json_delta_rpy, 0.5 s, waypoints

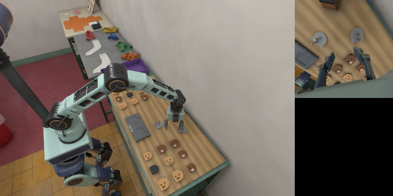R 591 -159 98, 0 0 -100, 86 -50 0, 75. Base. Camera 216 -612 995, 28 62 -73, 90 -44 -3

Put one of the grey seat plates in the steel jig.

{"arm": {"position": {"x": 82.9, "y": -3.4, "z": -5.3}, "rotation": {"roll": 0.3, "pitch": 0.0, "yaw": -5.4}}}
